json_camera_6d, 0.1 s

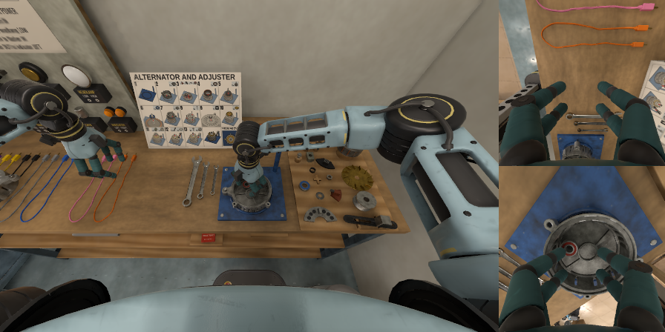R -1 64 594, 1 58 82, 72 57 -40, 44, tips 19 -30 131, 19 30 131, -19 30 131, -19 -30 131. L -415 0 516, 0 58 82, -1 -81 58, 44, tips 19 30 131, 19 -30 131, -19 -30 131, -19 30 131. Base. Head 0 54. Camera 579, 0 -58 -81
{"right": {"position": [-0.001, 0.064, 0.594], "rotation": [0.695, -0.589, 0.412, 0.719, 0.565, -0.405], "gripper": 0.044, "thumb": [0.019, -0.030, 0.131], "index": [0.019, 0.030, 0.131], "middle": [-0.019, 0.030, 0.131], "ring": [-0.019, -0.030, 0.131]}, "left": {"position": [-0.415, 0.000, 0.516], "rotation": [-1.000, 0.006, -0.004, -0.007, -0.815, 0.579], "gripper": 0.044, "thumb": [0.019, 0.030, 0.131], "index": [0.019, -0.030, 0.131], "middle": [-0.019, -0.030, 0.131], "ring": [-0.019, 0.030, 0.131]}, "base": [0.000, 0.000, 0.000], "head": [0.001, 0.950]}

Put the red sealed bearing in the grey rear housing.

{"right": {"position": [0.000, 0.064, 0.597], "rotation": [0.274, -0.793, 0.544, 0.962, 0.220, -0.165], "gripper": 0.044, "thumb": [0.019, -0.030, 0.131], "index": [0.019, 0.030, 0.132], "middle": [-0.019, 0.030, 0.131], "ring": [-0.019, -0.030, 0.132]}, "left": {"position": [-0.414, 0.000, 0.516], "rotation": [-1.000, 0.006, -0.005, -0.007, -0.815, 0.579], "gripper": 0.044, "thumb": [0.019, 0.030, 0.131], "index": [0.019, -0.030, 0.131], "middle": [-0.019, -0.030, 0.131], "ring": [-0.019, 0.030, 0.131]}, "base": [0.000, 0.000, 0.000], "head": [0.000, 0.950]}
